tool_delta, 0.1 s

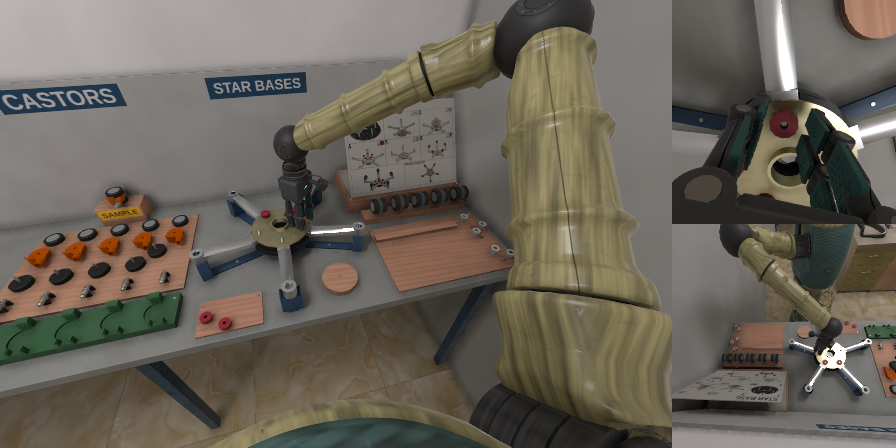R -105 519 612, 1 100 0, -44 0 -90, 40. Base. Head -24 42. Camera 624, 0 66 75, 100 0 0

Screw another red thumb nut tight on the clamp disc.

R500501501500499448500 B500500500 E501500
